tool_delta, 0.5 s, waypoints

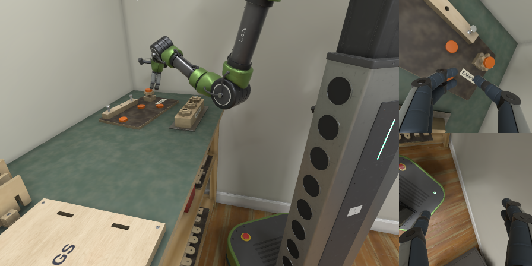R 544 474 899, 0 92 39, 40 -36 84, 126, tips 0 -75 146, 12 74 147, -12 74 147. L -221 295 1071, -30 90 31, -14 -37 92, 29, tips 0 23 146, 12 -22 147, -12 -22 146. Base. Camera 1241, 0 47 89, 100 0 0

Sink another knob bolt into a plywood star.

R500500500 L603529558540482470501t500500500i500500500m500499500 B500500500
